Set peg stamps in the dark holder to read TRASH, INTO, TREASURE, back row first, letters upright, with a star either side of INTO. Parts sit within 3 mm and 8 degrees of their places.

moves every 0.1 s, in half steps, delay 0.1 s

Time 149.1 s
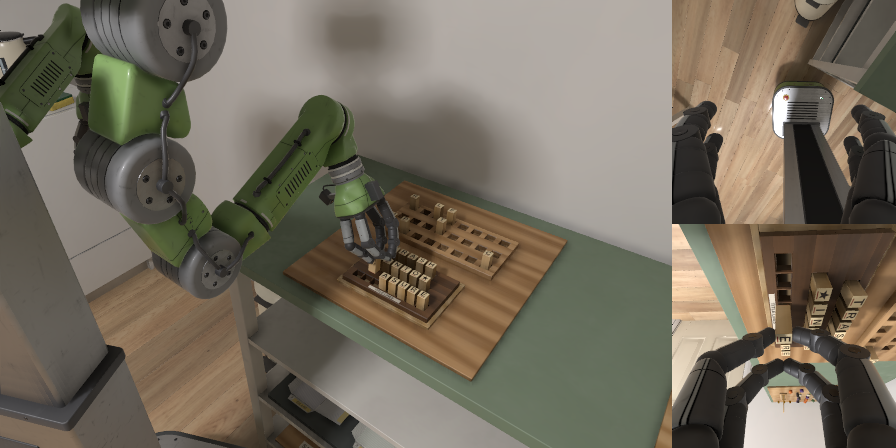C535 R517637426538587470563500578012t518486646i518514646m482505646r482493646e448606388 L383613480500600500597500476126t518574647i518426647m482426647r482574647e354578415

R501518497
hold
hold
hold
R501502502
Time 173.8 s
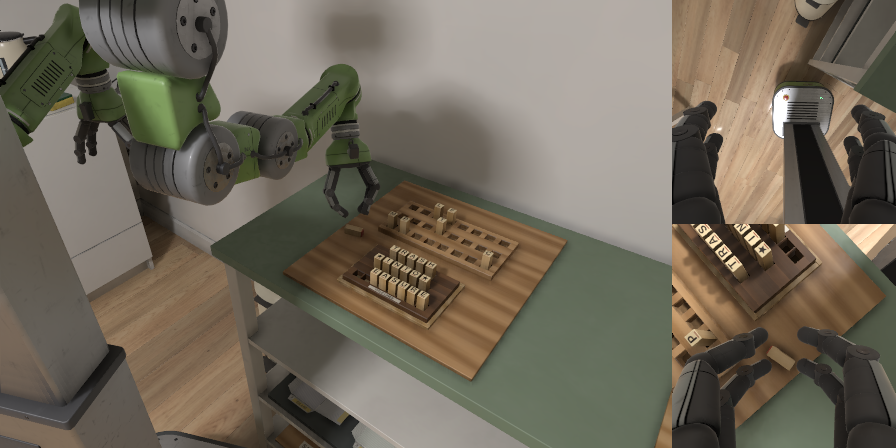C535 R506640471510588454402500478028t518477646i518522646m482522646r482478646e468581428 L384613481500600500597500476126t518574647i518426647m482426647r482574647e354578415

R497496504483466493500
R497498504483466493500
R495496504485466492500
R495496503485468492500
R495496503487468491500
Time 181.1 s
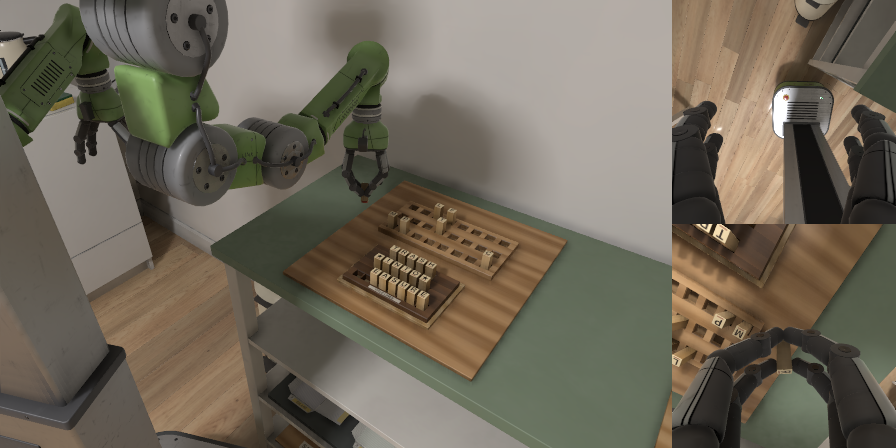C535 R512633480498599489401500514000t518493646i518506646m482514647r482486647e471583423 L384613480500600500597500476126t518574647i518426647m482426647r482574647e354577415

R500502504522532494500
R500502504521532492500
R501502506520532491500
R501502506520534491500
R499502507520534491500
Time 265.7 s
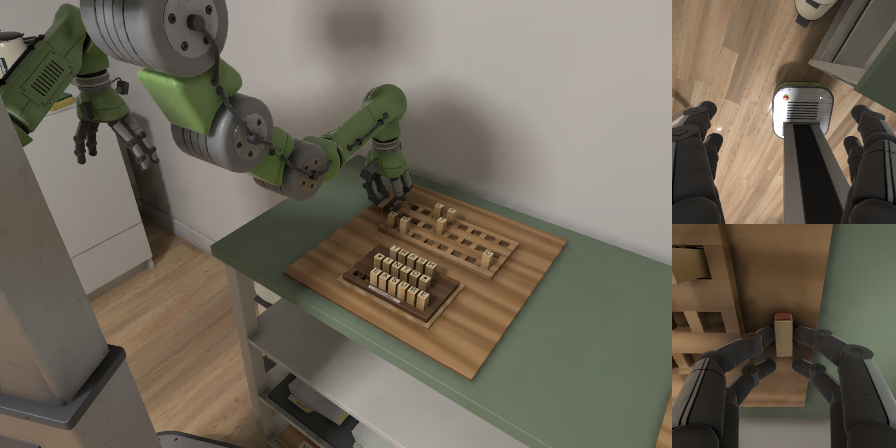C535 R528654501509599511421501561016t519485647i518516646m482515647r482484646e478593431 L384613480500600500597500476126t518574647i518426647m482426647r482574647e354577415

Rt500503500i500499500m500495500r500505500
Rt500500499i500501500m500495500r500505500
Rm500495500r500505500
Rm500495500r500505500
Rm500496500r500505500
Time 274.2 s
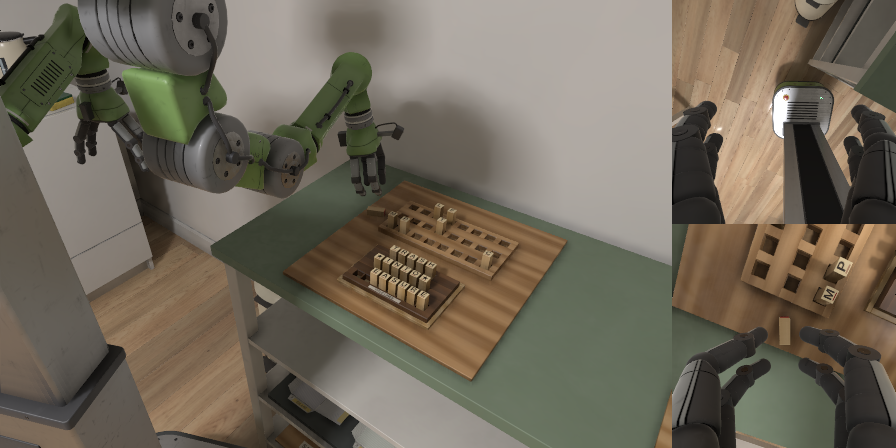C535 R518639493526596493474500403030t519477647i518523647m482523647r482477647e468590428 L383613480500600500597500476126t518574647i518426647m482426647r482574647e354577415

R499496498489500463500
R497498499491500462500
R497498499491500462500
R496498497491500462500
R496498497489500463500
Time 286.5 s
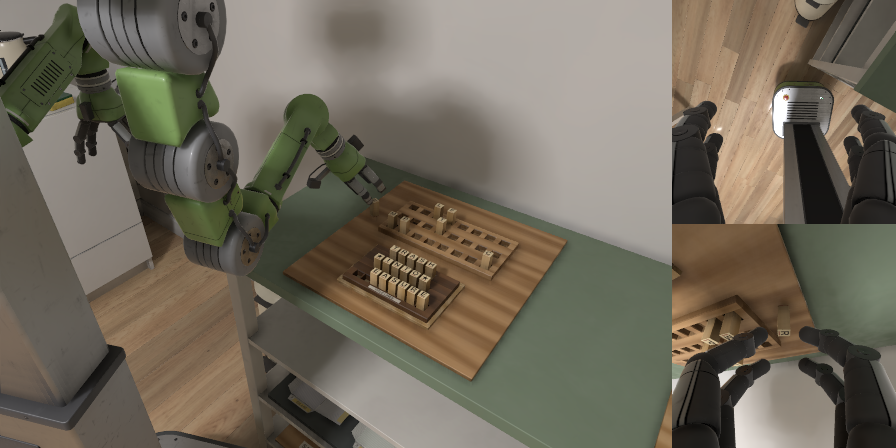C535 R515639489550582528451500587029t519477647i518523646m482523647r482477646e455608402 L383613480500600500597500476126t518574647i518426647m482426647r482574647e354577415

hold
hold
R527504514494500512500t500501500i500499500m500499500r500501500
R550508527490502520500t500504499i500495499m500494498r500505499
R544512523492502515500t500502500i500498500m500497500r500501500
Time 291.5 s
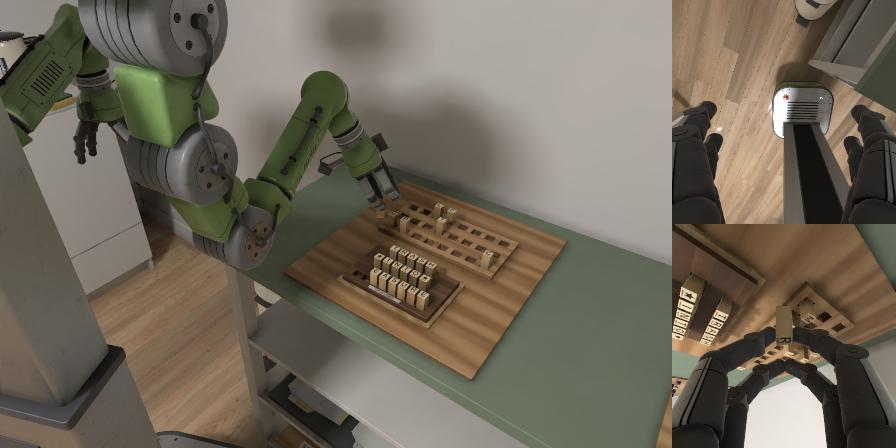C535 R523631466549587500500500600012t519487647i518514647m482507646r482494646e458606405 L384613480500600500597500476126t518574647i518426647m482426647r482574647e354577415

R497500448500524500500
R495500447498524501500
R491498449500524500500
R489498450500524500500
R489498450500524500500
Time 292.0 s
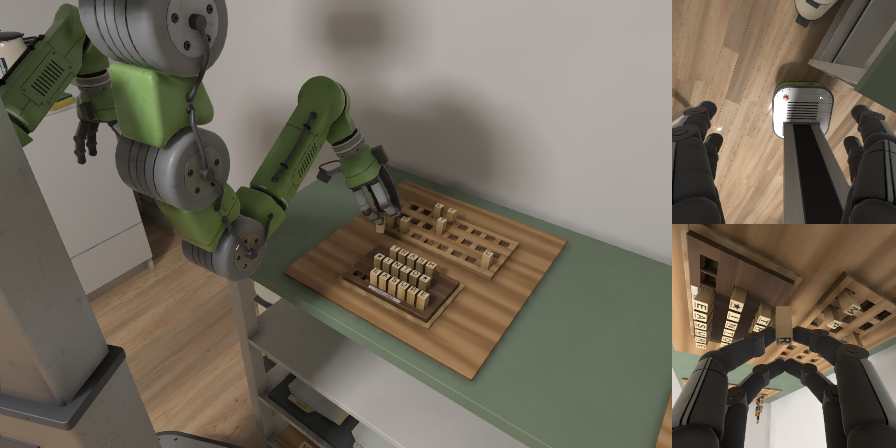C535 R522631451547588490523499597012t519487647i518514647m482507646r482494646e455607398 L384613481500600500597500476126t518574647i518426647m482426647r482574647e354577415

R489500448498524501500
R487500449498526501500
R483498450499524498500
R481500451500524500500
R479500452500524500500
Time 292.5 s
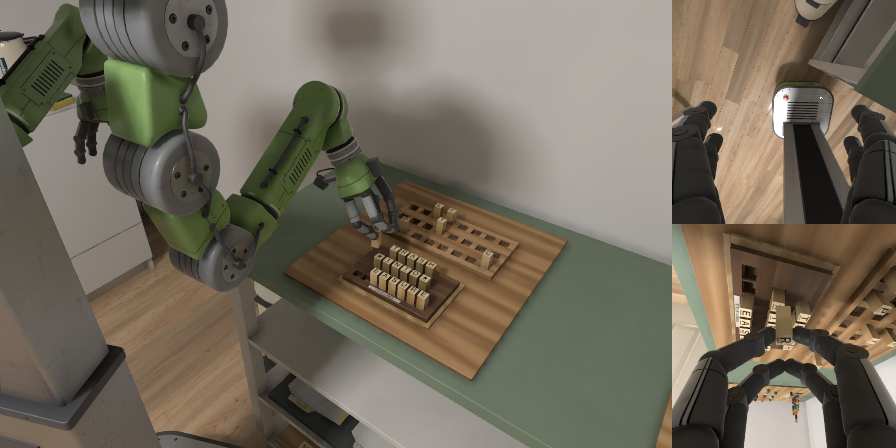C535 R519631440544587480541500591012t519487647i518514647m482507646r482494646e452607394 L384613481500600500597500476126t518574647i518426647m482426647r482574647e354577415

R482502462500524500500
R484506470498524501500
R484508476498524501500
R486512480500522500500
R491524486500514500500
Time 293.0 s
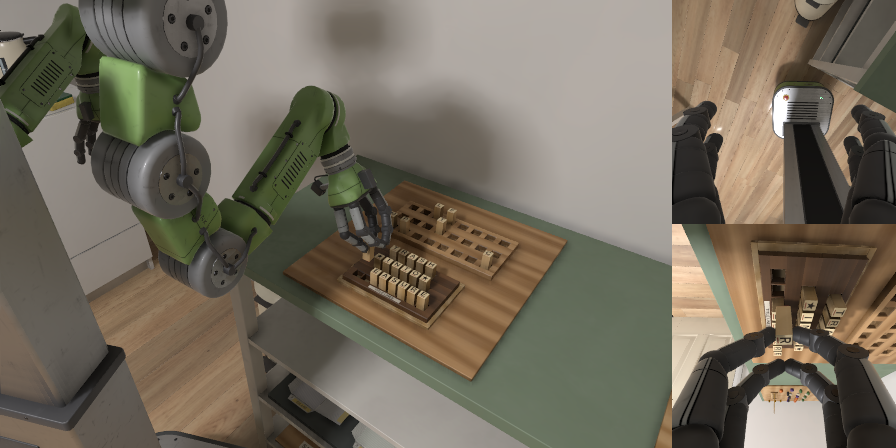C535 R514633431538588471561500579012t519487647i518514647m482507646r482494646e449606390 L383613480500600500597500476126t518574647i518426647m482426647r482574647e354577415

R498536492
R502538495
R503532496500500500500
R501516497
hold
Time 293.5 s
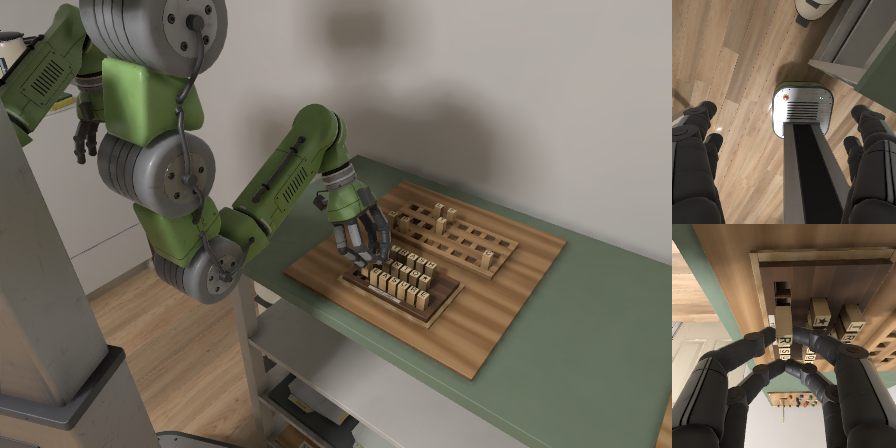C535 R514640430537587469563500578012t519487647i518514647m482507646r482494646e448608389 L384613480500600500597500476126t518574647i518426647m482426647r482574647e354578415

hold
R499504498
R499510498
R499514498
R497514499
R499516498505500496500
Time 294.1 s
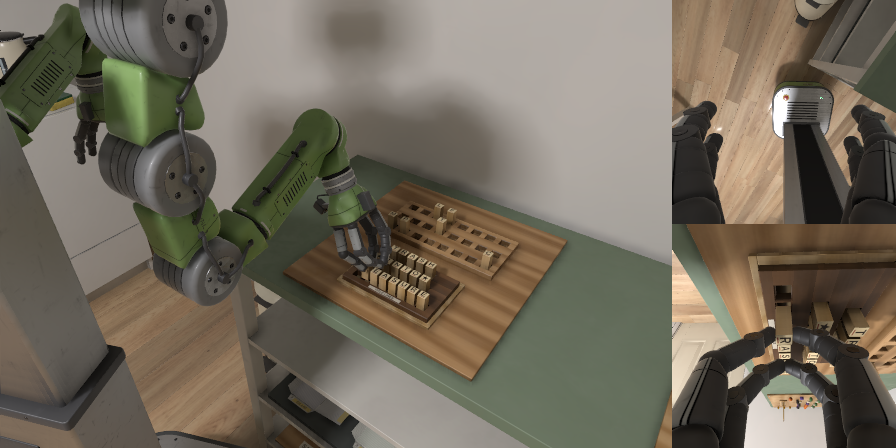C535 R514643430537588469563500578012t519487647i518514647m482507646r482494646e448608388 L383613480500600500597500476126t518574647i518426647m482426647r482574647e354578415

R496518497508500494500
R496512497508500494500
hold
R499500498
hold
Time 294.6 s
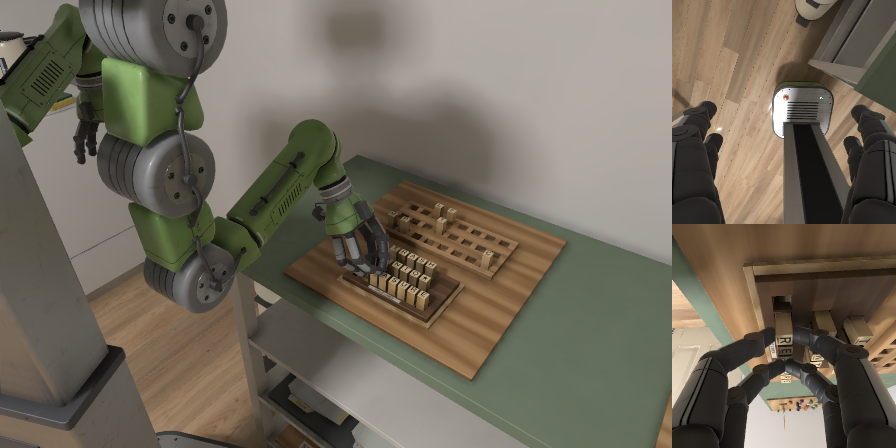C535 R514646429541587473563495577012t519487647i518514647m482507646r482494646e446608385 L383613480500600500597500476126t518574647i518426647m482426647r482574647e354577415

Rt500505498i500493498m500495498r500505498
R499498498t500502499i500498499m500498499r500502499
R498498496t500499500i500501500m500501500r500499500
Rt500499500i500501500m500501500r500499500
Rt500498500i500502500m500502500r500498500
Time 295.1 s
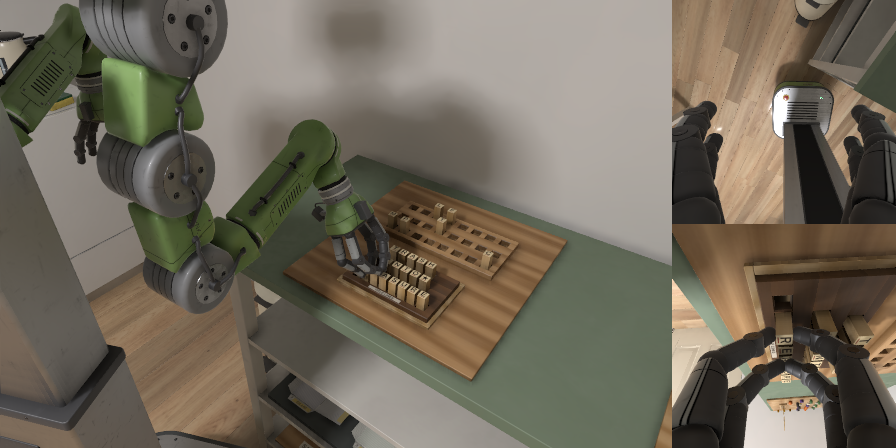C535 R514646429541587473563495578013t519486647i518516647m482507646r482494646e445608385 L383613480500600500597500476126t518574647i518426647m482426647r482574647e354578415

Rt500497500i500502500m500502500r500497500
R500496500t500495500i500504500m500507500r500493500
R500480500t500497500i500502500m500508501r500491501
R504464503t500499500i500500499
R516462515498500501500m500504500r500495500
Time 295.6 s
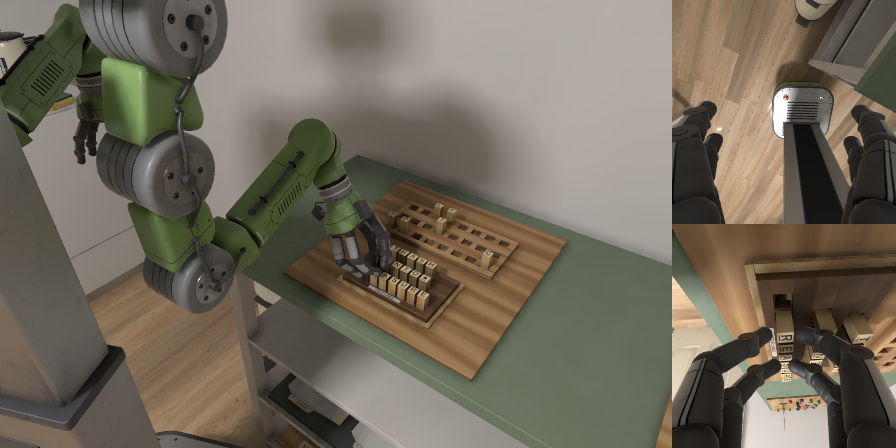C535 R514644429541587473563495578022t519481647i518519647m482513646r482487646e446608385 L383613480500600500597500476126t518574647i518426647m482426647r482574647e354578415

R534470530t500501500r500497500
R557482550497500504500m500502500
R574492567
R582496574498500501500
R582498574498500501500
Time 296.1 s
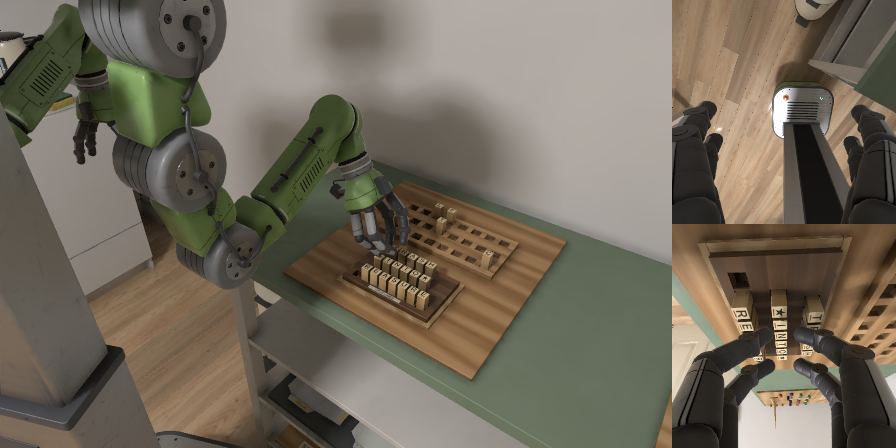C535 R524638439539588472563497578020t519482647i518518646m482518646r482482646e456608399 L383613480500600500597500476126t518574647i518426647m482426647r482574647e354578415

R582498574498500501500
R582498574
R582498574500498500500
R578498571500498500500
R563506559
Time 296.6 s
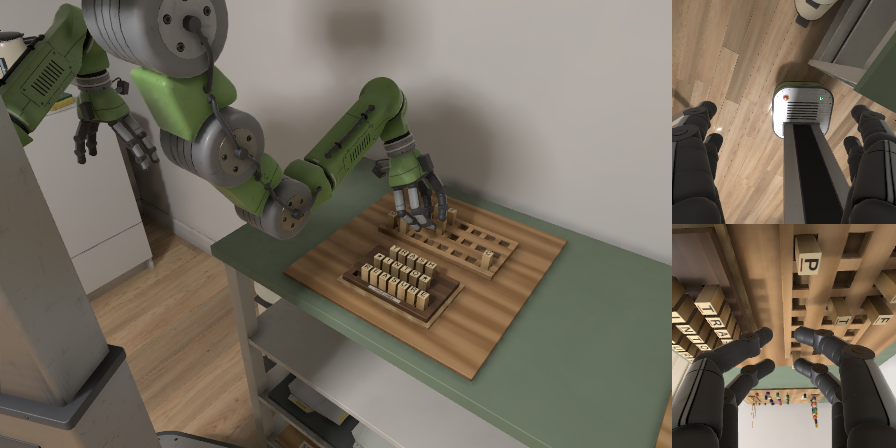C535 R548638460538587469563500577020t519482647i518518646m482518647r482482646e478598424 L384613480500600500597500476126t518574647i518426647m482426647r482574647e354578415

R545516543
R524524522
R506526508
R497526499
R496520497
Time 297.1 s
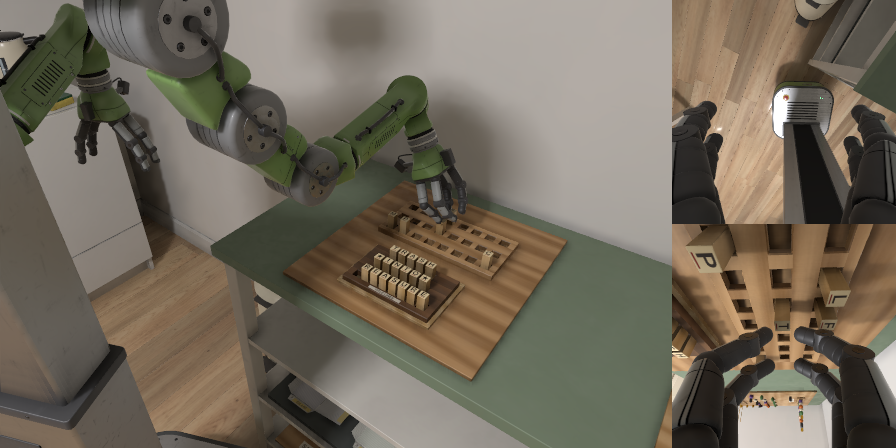C535 R557642468538587469563500577020t519482647i518518646m482518647r482482646e483593429 L384613481500600500597500476126t518574647i518426647m482426647r482574647e354578414

hold
R497504499
hold
hold
hold
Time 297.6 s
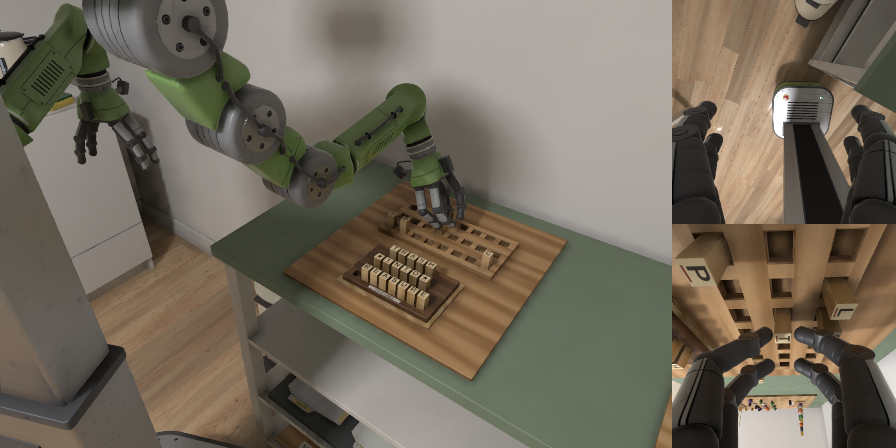C535 R557645468538587470563500578020t519482647i518518646m482518647r482482646e482594429 L384613481500600500597500476126t518574647i518426647m482426647r482574647e354577415

hold
R497496499
hold
R497496499
hold
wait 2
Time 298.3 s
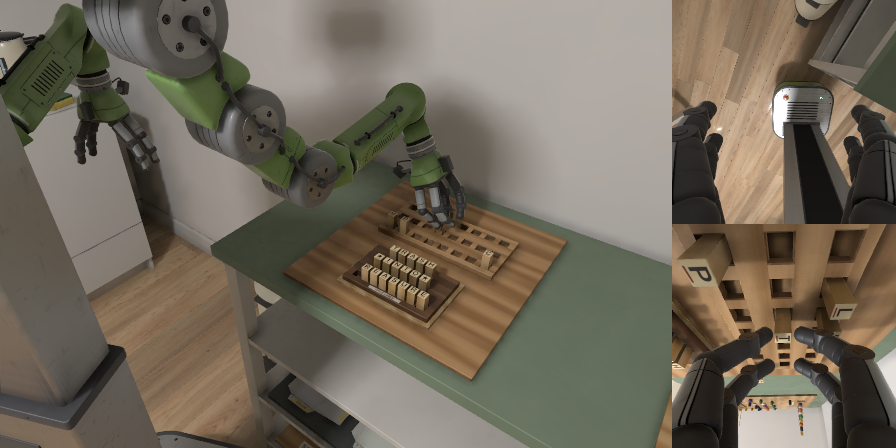C535 R556645468538587470563500578020t519482647i518518646m482518647r482482646e482594428 L384613480500600500597500476126t518574647i518426647m482426647r482574647e354577415

R498500496t500505500i500496500m500495500r500505500
hold
Rt500505500i500496500m500495500r500505500
Rt500501500i500501500m500495500r500505500
Rm500495500r500505500
Rm500495500r500505500
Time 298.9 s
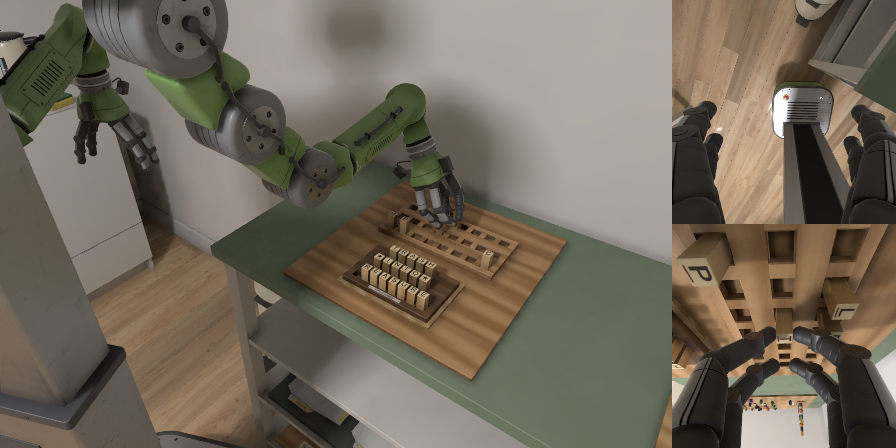C535 R556645468538587470563500578014t519486647i518516647m482512647r482488647e482594428 L384613480500600500597500476126t518574647i518426647m482426647r482574647e354577415

Rm500495500r500505500
Rm500495500r500505500
Rt500504499i500496499m500497499r500503499
Rt500507497i500491497m500493496r500507496
hold
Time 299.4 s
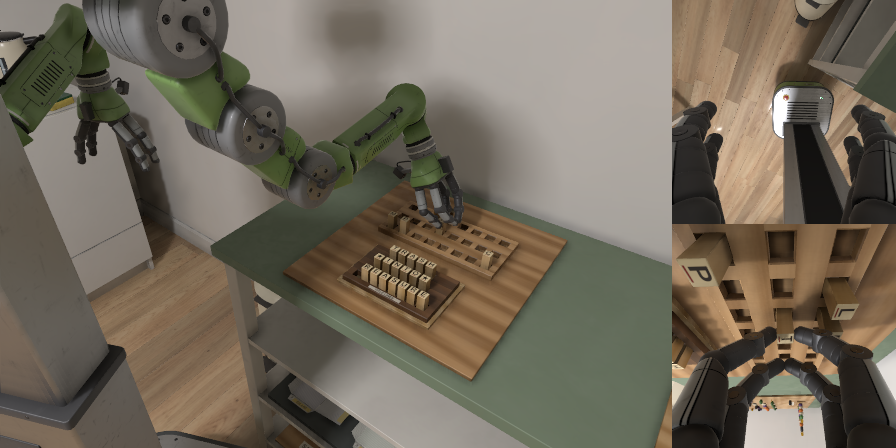C535 R556645468538587470563500578013t519488647i518516646m482506646r482494646e482594428 L384613480500600500597500476126t518574647i518426647m482426647r482574647e354577415

Rt500507497i500491497m500492496r500507496
Rt500506498i500491497m500493497r500507497
hold
R497486499
R497470499
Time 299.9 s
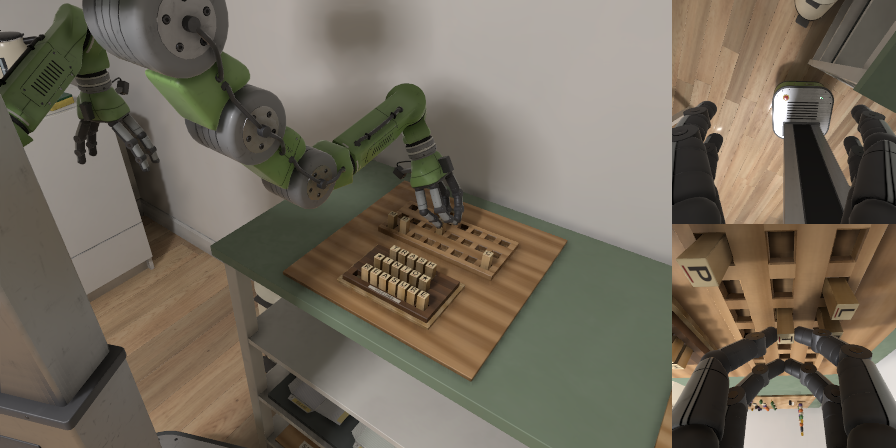C535 R556645468538587470563500578012t519488646i518516646m482506646r482494646e482594428 L384613480500600500597500476126t518574647i518426647m482426647r482574647e354577415

R497448499
R496436497
R482442491
R464460480
R440478467
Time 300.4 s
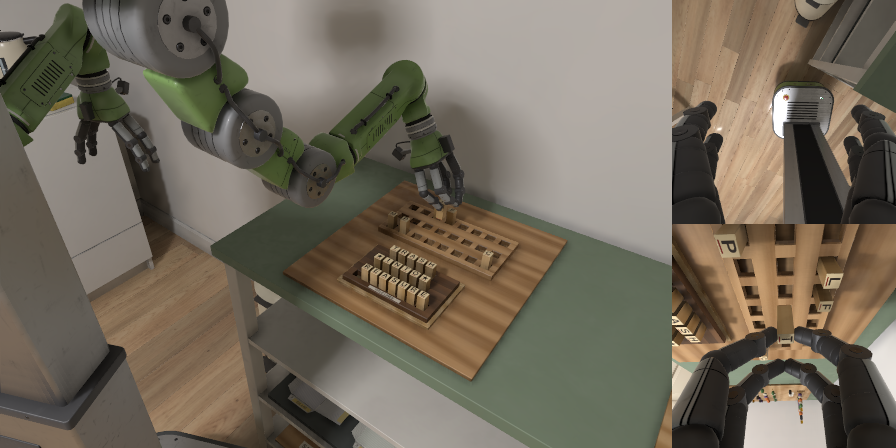C535 R554633467538587470563499578012t519488646i518516646m482506646r482494646e482594428 L384613480500600500597500476126t518574647i518426647m482426647r482574647e354577415

R426488456
R416496449
R415498447
R419500446
R420502443
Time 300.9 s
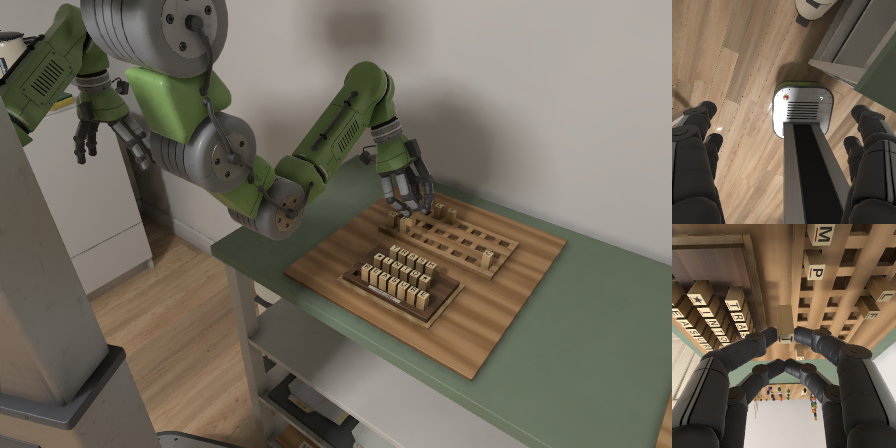C535 R535631456539587471563499578012t519488646i518516646m482506646r482494646e470601417 L384613480500600500597500476126t518574647i518426647m482426647r482574647e354577415

R423502441
R424502439
R427500435
R431502433
R444508443
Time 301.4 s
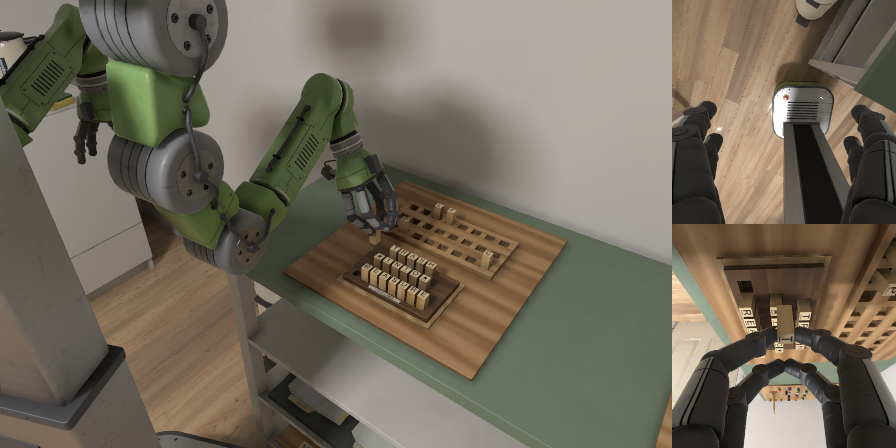C535 R515630439539587471562499578012t519488646i518516646m482506646r482494646e453605397 L383613480500600500597500476126t518574647i518426647m482426647r482574647e354577415

R462516456
R481530474
R497542488
R503542496499502503500
R504532498
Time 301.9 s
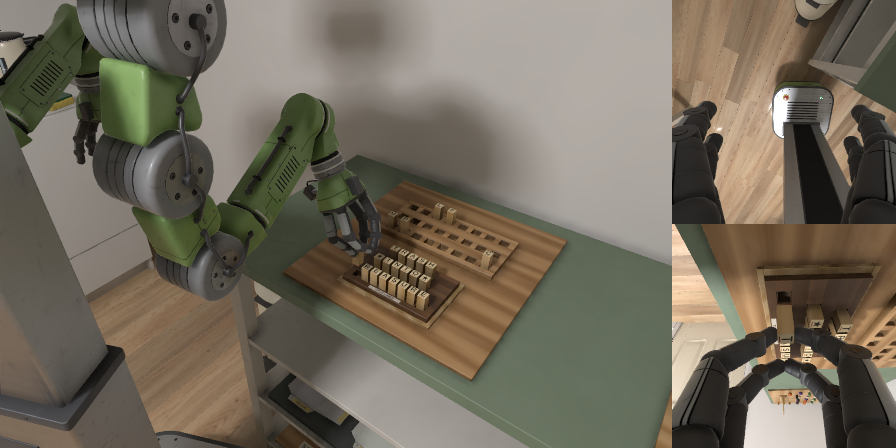C535 R510637433538587470563499578012t519488646i518516646m482506646r482494646e449607389 L383613480500600500597500476126t518574647i518426647m482426647r482574647e354578415

R501518497
hold
hold
Re494480492
hold
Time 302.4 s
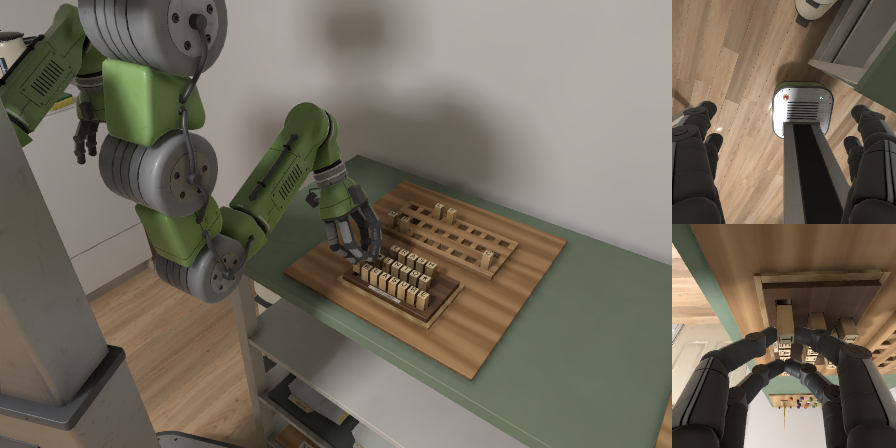C535 R510640433537588469563500577012t519488646i518516646m482506646r482494646e449608389 L383613480500600500597500476126t518574647i518426647m482426647r482574647e354578415

hold
R499504498501498497500
R498508496
R498512496
R498514496
R498516496505500496500
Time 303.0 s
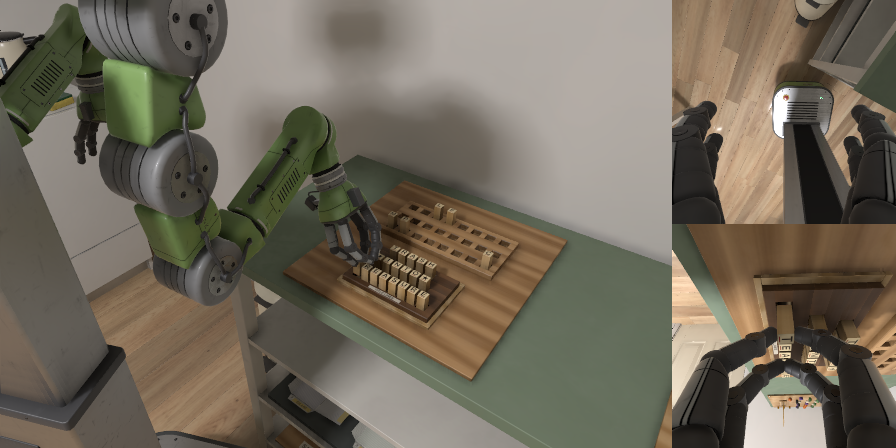C535 R510642433538587470563499578012t519488646i518516646m482506646r482494646e448608388 L383613480500600500597500476126t518574647i518426647m482426647r482574647e354577415

R498518496510500493500
R496512497
hold
hold
hold
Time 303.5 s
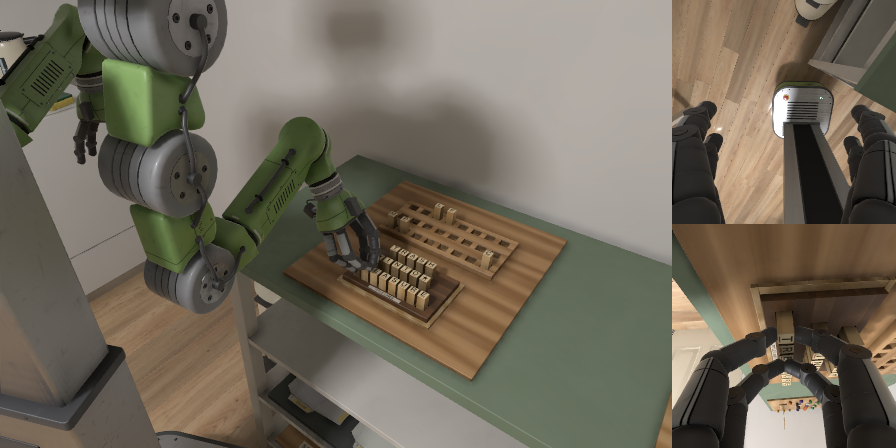C535 R510645432541587474563494578012t519488646i518516646m482506646r482494646e446608384 L383613480500600500597500476126t518574647i518426647m482426647r482574647e354577415

hold
hold
hold
R502500499
hold
hold
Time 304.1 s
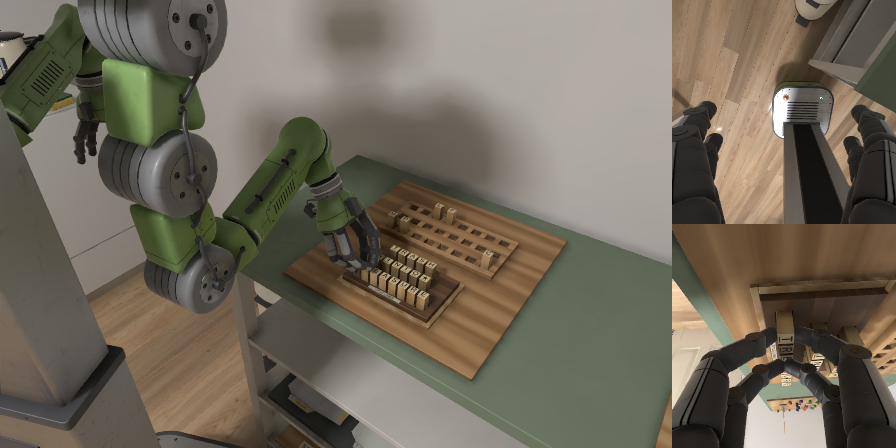C535 R510646432541587474563494578012t519488646i518516646m482506646r482494646e446608384 L383613480500600500597500476126t518574647i518426647m482426647r482574647e354578415

R499500498
hold
Rt500503499i500495499m500496499r500504499
R498500496t500499500i500499500m500499500r500501500
Ri500501500m500501500r500499500
Rt500498500i500502500m500502500r500498500
Rt500498500i500502500m500502500r500498500
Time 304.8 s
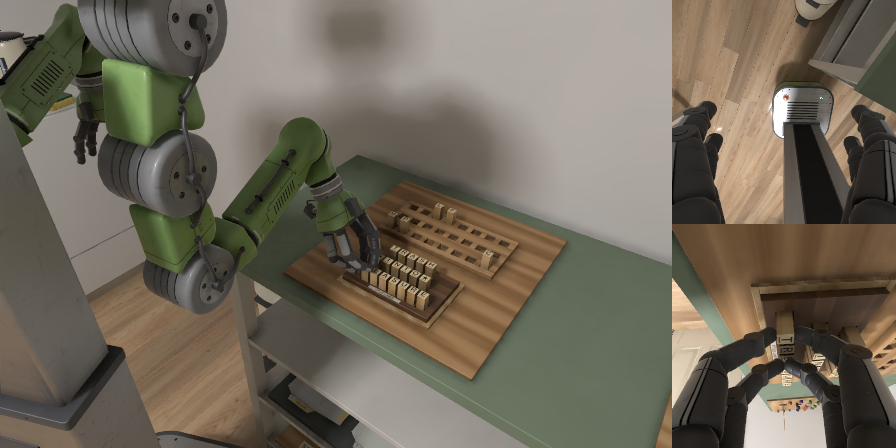C535 R510646432541587474563494578014t519487647i518517647m482507646r482493646e446608384 L383613480500600500597500476126t518574647i518426647m482426647r482574647e354578415

Rt500497500i500503500m500503500r500497500
R498490501t500496500i500504500m500509500r500491500
R500476500i500502500
R500466500i500499500m500507500r500493500
R500460500i500497500
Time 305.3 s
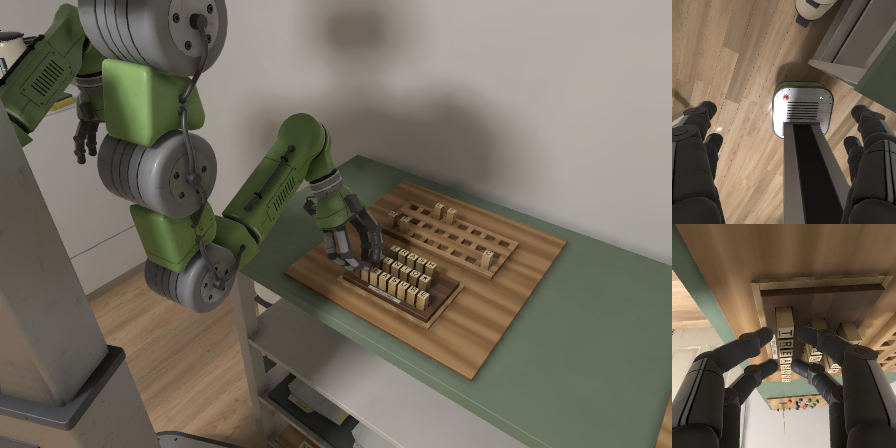C535 R510643432541587474563494578023t519482647i518521647m482515646r482485646e446608385 L383613480500600500597500476126t518574647i518426647m482426647r482574647e354577415

R500466500
hold
hold
R499500498
hold
R494494507500498500500t500494500i500506500m500506500r500494500
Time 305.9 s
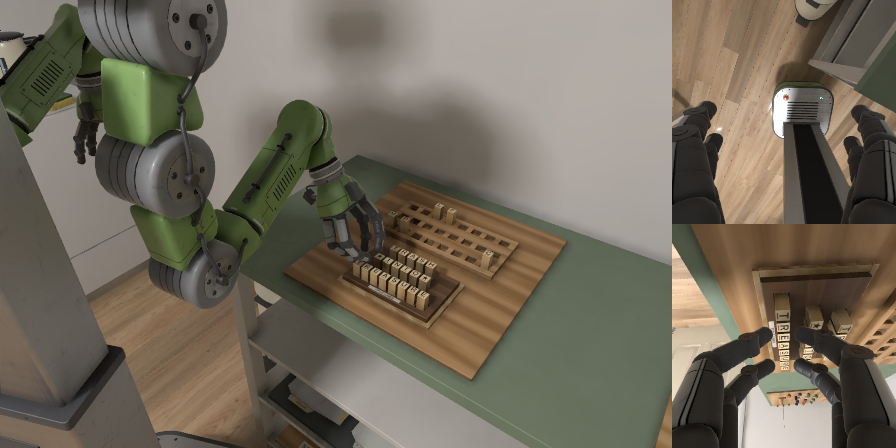C535 R510638432541587474563494578020t519482647i518518647m482518646r482482646e447608386 L383613480500600500597500476126t518574647i518426647m482426647r482574647e354578415

R487486524500494500500t500489500i500511500m500512500r500488500
R477478549498488501500t500485500i500516500m500516500r500484500
R466472574496482502500t500483500i500518500m500518500r500482500
R460474592496480502500t500486500i500515500m500515500r500485500
R458478598496480502500t500491500i500510500m500510500
